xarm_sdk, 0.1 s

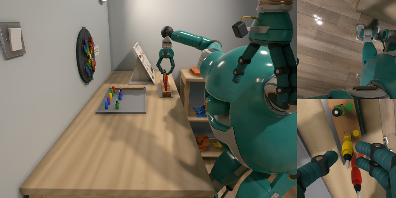R 158 -572 140, 1 -2 -100, -89 46 -1, 23, tips 0 -20 145, 12 20 147, -12 20 146. L 242 285 309, 0 0 -100, 0 -100 0, 126, tips 0 75 145, 12 -74 147, -12 -74 147. Base. Camera 580 646 441, -23 -91 -35, -97 25 0
right.set_servo_cartesian([157.9, -571.9, 140.2, -179.2, -0.5, -117.6])
right.set_gripper_position(154)
right.move_thumb(0.0, -20.3, 144.9)
right.move_index(11.5, 19.7, 146.8)
right.move_middle(-11.5, 19.6, 146.5)
left.set_servo_cartesian([242.3, 284.6, 309.4, -180.0, -0.1, -0.1])
left.set_gripper_position(850)
left.move_thumb(0.0, 75.1, 145.4)
left.move_index(11.5, -74.0, 146.6)
left.move_middle(-11.5, -74.0, 146.6)
base.move(0.0, 0.0, 0.0)

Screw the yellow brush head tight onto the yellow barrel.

right.set_servo_cartesian([158.5, -571.1, 140.7, -179.6, -0.4, -90.7])
right.set_gripper_position(157)
right.move_thumb(0.0, -20.5, 144.7)
right.move_index(11.5, 19.6, 146.9)
right.move_middle(-11.5, 20.0, 146.5)
left.set_servo_cartesian([242.2, 284.7, 309.4, -180.0, 0.0, -0.1])
base.move(-0.2, 0.0, 0.0)
